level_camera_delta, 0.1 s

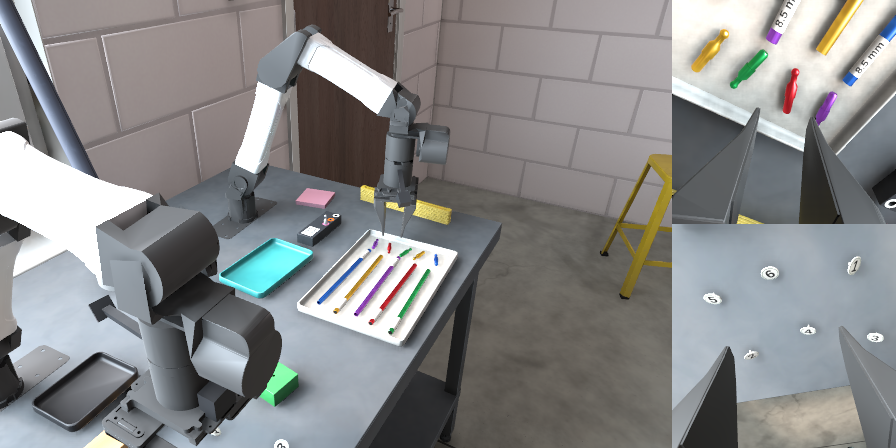R -185 466 387, -3 100 7, 49 -4 87, 75. L 115 537 929, -2 100 -1, -99 -2 16, 34. Camera 581, 0 49 87, 100 0 0

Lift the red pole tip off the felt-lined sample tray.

L499503501500499500487
